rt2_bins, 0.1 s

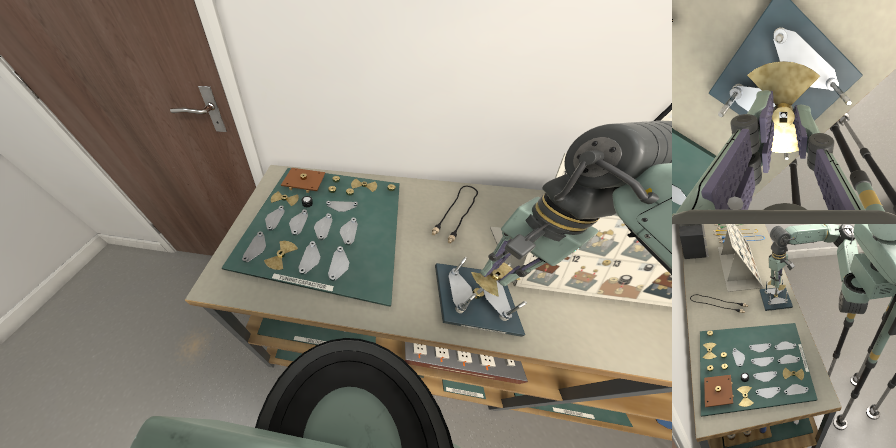R 499 -267 118, 0 0 -100, -78 -62 0, 18. Base. Camera 234 12 495, 67 10 -74, 15 -99 0

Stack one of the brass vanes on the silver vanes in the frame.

0 128 128 121 128 128 128 233 128 128 128
